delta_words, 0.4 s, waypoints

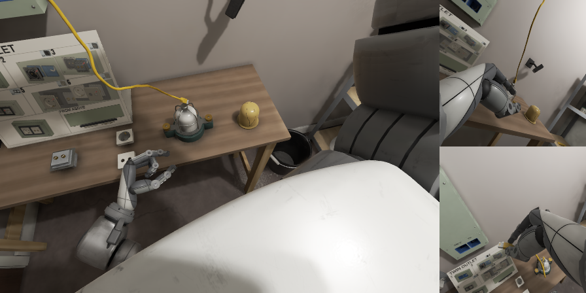R -281 12 293, -63 69 35, 49 0 87, 2, tips 16 36 134, 19 60 136, 7 49 67, -11 47 60. L -136 465 218, 83 17 53, 46 34 -82, 12, tips 15 -31 134, 17 -70 135, 7 -47 80, -11 -44 71. Base. Head -31 60. Camera 1397, 0 87 49, 100 0 0

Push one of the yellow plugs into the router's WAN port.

R right 1 away 1 close 2t502518495i502483493m500500500r500500500 L right 0 tipaway 0 open 1t500500500i500500500m500500500r500500500 B500500500
